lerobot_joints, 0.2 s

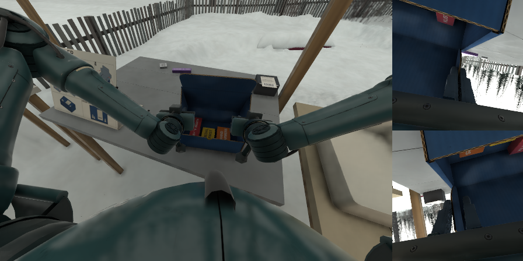R joints 111 30 -126 136 -153 85 124, 457 -115 130, 86 -1 -51, 3 100 2, 20. L joints 108 26 -130 133 -164 88 128, 478 107 133, 93 0 -38, -1 100 -3, 2. Torso joints 309. Base. Head 7 49. Camera 107 10 454, 65 8 -75, 13 -99 0
{"right_j1.pos": 110.7, "right_j2.pos": 29.6, "right_j3.pos": -126.4, "right_j4.pos": 136.2, "right_j5.pos": -153.0, "right_j6.pos": 84.8, "right_j7.pos": 124.1, "right_grip.pos": 19, "left_j1.pos": 108.1, "left_j2.pos": 26.5, "left_j3.pos": -129.6, "left_j4.pos": 133.0, "left_j5.pos": -163.8, "left_j6.pos": 88.4, "left_j7.pos": 127.8, "left_grip.pos": 2, "t1.pos": 308.7, "forward.pos": 0.0, "left.pos": 0.0, "turn_left.pos": 0.0, "pan.pos": 7.3, "tilt.pos": 48.9}

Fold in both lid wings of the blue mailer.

{"right_j1.pos": 115.5, "right_j2.pos": 33.6, "right_j3.pos": -123.4, "right_j4.pos": 137.3, "right_j5.pos": -139.3, "right_j6.pos": 77.6, "right_j7.pos": 114.1, "right_grip.pos": 50, "left_j1.pos": 107.9, "left_j2.pos": 26.3, "left_j3.pos": -129.7, "left_j4.pos": 132.9, "left_j5.pos": -164.1, "left_j6.pos": 89.0, "left_j7.pos": 128.0, "left_grip.pos": 0, "t1.pos": 308.8, "forward.pos": 0.0, "left.pos": 0.2, "turn_left.pos": 0.0, "pan.pos": 7.4, "tilt.pos": 48.9}
